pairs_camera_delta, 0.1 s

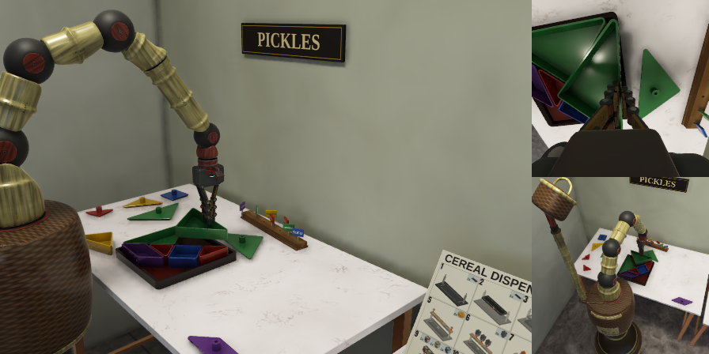R -183 135 1690, 0 96 29, 83 -17 53, 3. Base. Camera 757, -1 -95 -31

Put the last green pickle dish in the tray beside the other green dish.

position x=-6 y=+4 z=+13 rotation rx=+0.5 ry=-4.9 rz=-1.2 grip=-3 | base forward=+0 left=+0 turn_left=+0.0
